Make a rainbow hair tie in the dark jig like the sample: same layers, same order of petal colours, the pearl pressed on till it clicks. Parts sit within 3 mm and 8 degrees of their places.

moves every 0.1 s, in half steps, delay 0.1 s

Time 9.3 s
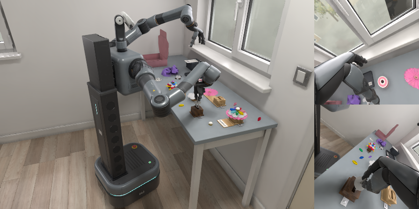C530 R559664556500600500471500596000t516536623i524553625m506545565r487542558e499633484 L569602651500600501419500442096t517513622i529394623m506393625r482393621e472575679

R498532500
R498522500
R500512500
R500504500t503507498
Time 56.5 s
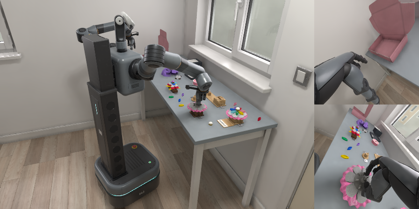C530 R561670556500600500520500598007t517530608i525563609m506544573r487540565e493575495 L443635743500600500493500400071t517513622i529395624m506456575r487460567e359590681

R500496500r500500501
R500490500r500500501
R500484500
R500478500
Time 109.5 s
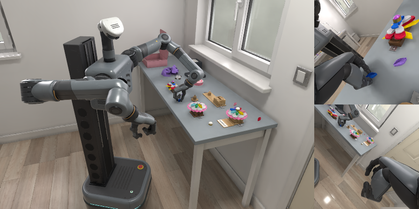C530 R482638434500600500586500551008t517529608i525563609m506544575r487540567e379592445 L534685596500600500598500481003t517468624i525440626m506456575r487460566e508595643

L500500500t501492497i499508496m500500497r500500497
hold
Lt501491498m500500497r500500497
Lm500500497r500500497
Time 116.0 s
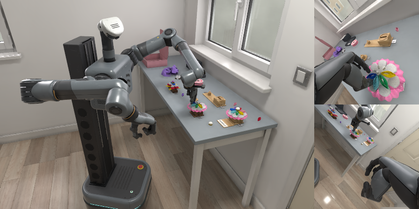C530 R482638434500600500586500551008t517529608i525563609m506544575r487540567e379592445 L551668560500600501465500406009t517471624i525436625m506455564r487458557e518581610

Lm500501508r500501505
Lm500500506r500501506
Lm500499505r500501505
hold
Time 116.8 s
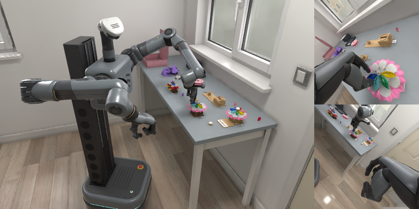C530 R482638434500600500586500551008t517529608i525563609m506544575r487540567e379592445 L551666560500600501465501406008t517471624i525436625m506456575r487460567e517580611

L495476503
L495474507500506500500
L496474516500514500500
L497478532500524500500
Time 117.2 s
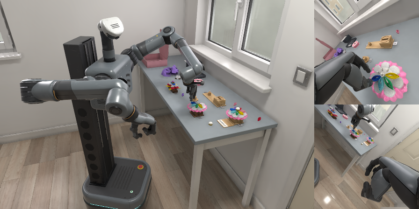C530 R482638434500600500586500551008t517529608i525563609m506544575r487540567e379592445 L550661562500600501460500408008t517471624i525436625m506456575r487460567e515577615

L496482552498536500500
L493486570498546500500
L492490580500552500500
L491494584500554500500
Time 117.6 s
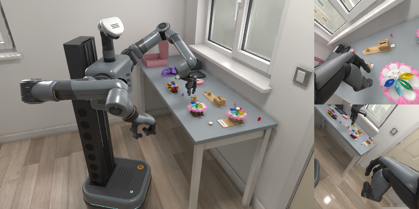C530 R482638434500600500586500551008t517529608i525563609m506544575r487540567e379592445 L549658576500600500433500426008t517471624i525436625m506456575r487460567e505575634

L491498586500554500500
L491498586500554500500
L491500586500554500500
L491502586500554500500
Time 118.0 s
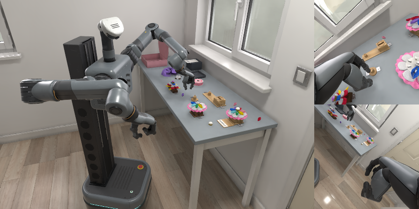C530 R482638434500600500586500551008t517529608i525563609m506544575r487540567e379592445 L547658594500600499409500458008t517471624i525436625m506456575r487460567e483583659

L491506586500554500500
L491514584500554500500e367578550
L491526582500554500500e380572530
L493542574500544498500e413546511
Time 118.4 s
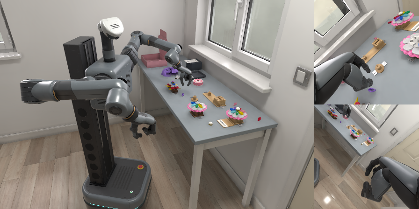C530 R482638434500600500586500551008t517529608i525563609m506544575r487540567e379592445 L545661611499600499400499498008t517471624i525436625m506456575r487460567e455598670

L494562566500526498500e449506500
L497570548502512500500e482486499
L498566528e509482497
L498554512e521484497
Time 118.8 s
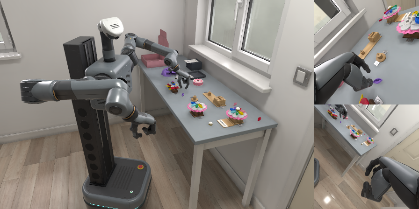C530 R482638434500600500586500551008t517529608i525563609m506544575r487540567e379592445 L544675622499600500401499510008t517471624i525436625m506456575r487460567e450597670

L499538504e518488499
L500520502e514492498
L500508500
hold
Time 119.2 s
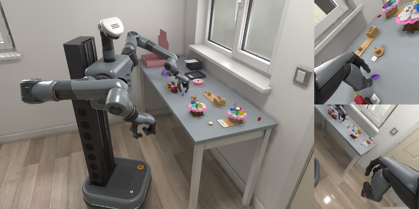C530 R482638434500600500586500551008t517529608i525563609m506544575r487540567e379592445 L544680622499600500401500510008t517471624i525436625m506456575r487460567e453596670

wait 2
L498500500t500504500i500496500
L498504500500498500500
L498508500500496500500
L498510498
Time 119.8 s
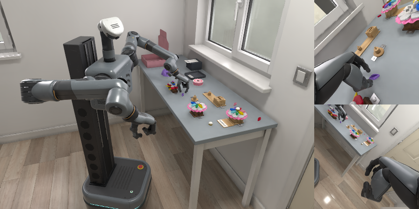C530 R482638434500600500586500551008t517529608i525563609m506544575r487540567e379592445 L544681622500600500400500509013t517474624i525433625m506456575r487460567e453595670

L500510498
L500512500
L500512502
L500512500
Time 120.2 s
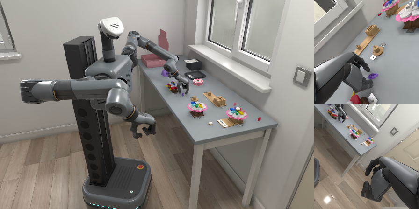C530 R482638434500600500586500551008t517529608i525563609m506544575r487540567e379592445 L544683622500600500400500508014t517475624i525432625m506456575r487460567e455595670

L500512500
L500512500
L500500500
Li500499500
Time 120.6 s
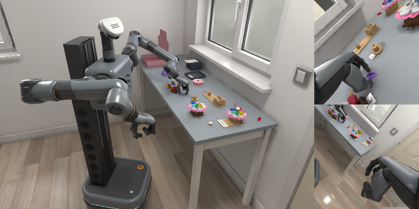C530 R482638434500600500586500551008t517529608i525563609m506544575r487540567e379592445 L544685622500600500400500508014t517475624i525433625m506456575r487460567e456595670

hold
hold
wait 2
Lt500499500i500501500
L500498502500502500500t500495500i499506500
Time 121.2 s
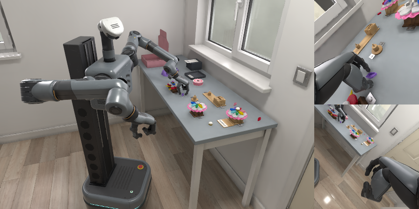C530 R482638434500600500586500551008t517529608i525563609m506544575r487540567e379592445 L544685622500600500400500508014t517475624i525432625m506456575r487460567e456595670

L500496502500504500500
Lt500495500i499506500
Lt500496500i499506500
Lt500496500i499506500
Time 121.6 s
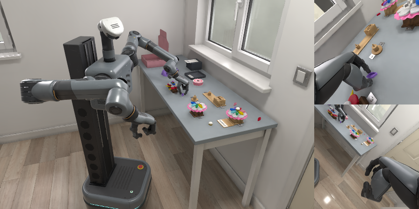C530 R482638434500600500586500551008t517529608i525563609m506544575r487540567e379592445 L544684622500600500401500510005t517469624i525440625m506456575r487460567e455595670

Lt500496500i499506500
Lt501497499i500504498
Lt501493498i499507497m500500497r500500498
Lt501492497i499508496r500500497
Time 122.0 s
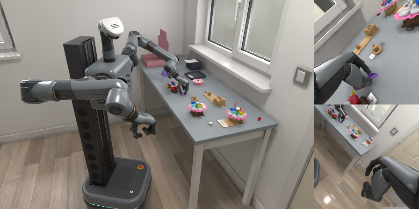C530 R482638434500600500586500551008t517529608i525563609m506544575r487540567e379592445 L544684622500600500401500510003t516468624i524442625m506456574r487460566e455595670

Lt501491497i499509497m500500497
Lt502491498m500500497r500500497
Lm500500497r500500497
Lm500500497
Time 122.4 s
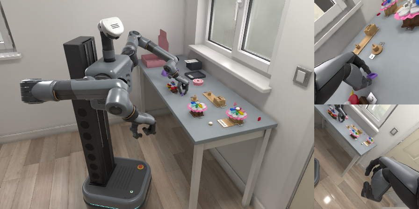C530 R482638434500600500586500551008t517529608i525563609m506544575r487540567e379592445 L544684622500600500401500510002t516467623i524442625m506456570r487460562e455595670

Lm500500497r500500497
L500498500
L500482500m500500497r500500497
L500462498
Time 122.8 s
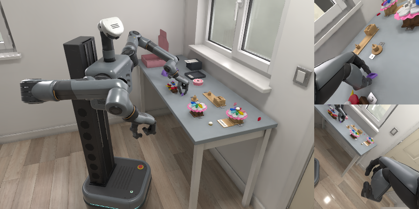C530 R482638434500600500586500551008t517529608i525563609m506544575r487540567e379592445 L544683622499600500401499510002t516467623i524442625m506456567r487460559e454595670

L503438492t503492498m500500497r500499498
L505422483
L510416461500498500500
L516420438500494500500m500499499r500499499
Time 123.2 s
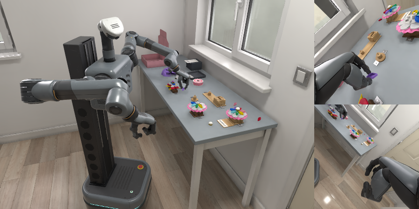C530 R482638434500600500586500551008t517529608i525563609m506544575r487540567e379592445 L545668618500600500400500509002t516467624i524442625m506456564r487459557e451595670

L521440416500486500500
L525460405500480500500
L526480397500478500500
L527492395500476500500
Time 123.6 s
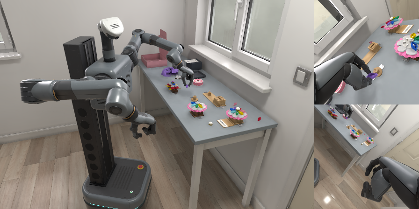C530 R482638434500600500586500551008t517529608i525563609m506544575r487540567e379592445 L550658599500600500400500497002t516467624i524442625m506455563r487458557e470590666

L527500395500476500500e628460433
L526504397500476498500e620460418
L523506404500478498500e602470415
L519510416500482500500e586484418
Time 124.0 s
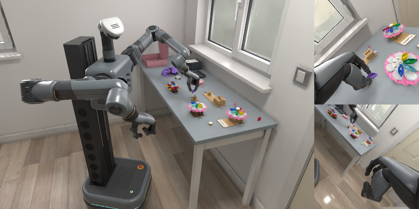C530 R482638434500600500586500551008t517529608i525563609m506544575r487540567e379592445 L555659577500600500402500479002t516467624i524442625m506455563r487458557e496582650

L516514434500486500500
L512518449498488500500
L507518469498492500500
L502516486500496500500
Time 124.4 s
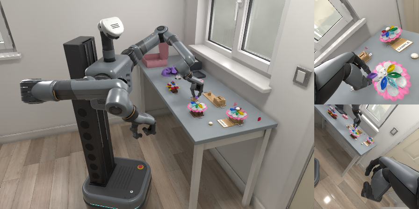C530 R482638434500600500586500551008t517529608i525563609m506544575r487540567e379592445 L558662565500600500404500470002t516467624i524442625m506455563r487458557e507582637

L500510498
hold
hold
hold
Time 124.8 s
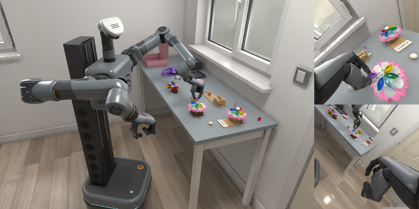C530 R482638434500600500586500551008t517529608i525563609m506544575r487540567e379592445 L558663565500600500405500470002t516467624i524442625m506455563r487458557e508582637

hold
L496502497500496500500
L495504495500492500500
L493506495
L495506495500496500500
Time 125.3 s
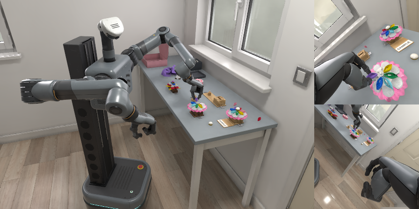C530 R482638434500600500586500551008t517529608i525563609m506544575r487540567e379592445 L557664564500600500406500466002t516467624i524442625m506455563r487458557e509582635

L496506497
L500504500
hold
hold
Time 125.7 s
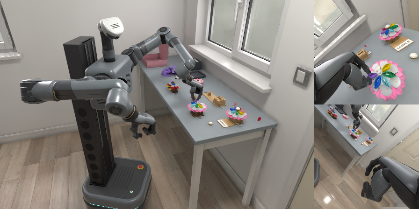C530 R482638434500600500586500551008t517529608i525563609m506544575r487540567e379592445 L557665564500600500406500465002t516467624i524442625m506455563r487458557e509583634

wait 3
L502502500
L502504500
L502506500500498500500
L502504500
L502504502
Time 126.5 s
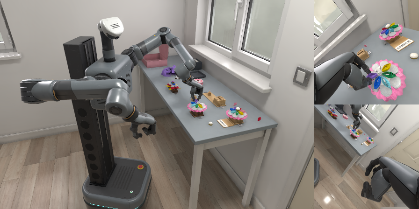C530 R482638434500600500586500551008t517529608i525563609m506544575r487540567e379592445 L557666564500600500406500465002t516467624i524442625m506455563r487458557e510583634

L502504502
L502504500500504500500
L502504498500508500500
L502504500500510500500
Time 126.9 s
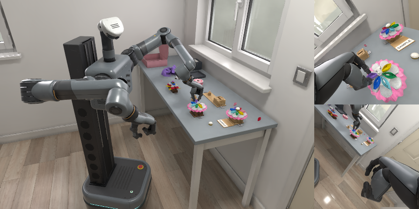C530 R482638434500600500586500551008t517529608i525563609m506544575r487540567e379592445 L558667564500600500406500466002t516467624i524442625m506455563r487458557e510583634

L502504500500508500500
L502502500
L502500500498502500500
hold
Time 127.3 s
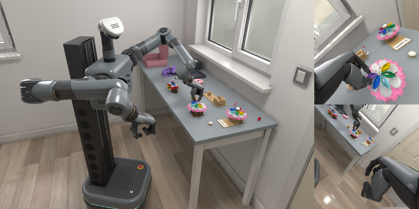C530 R482638434500600500586500551008t517529608i525563609m506544575r487540567e379592445 L558667564500600500404500471002t516467624i524442625m506455563r487458557e509584635

hold
hold
Lt502493498i499508497r500499500
Lt501497499i500504499
Lt500501500i500499500r500501500
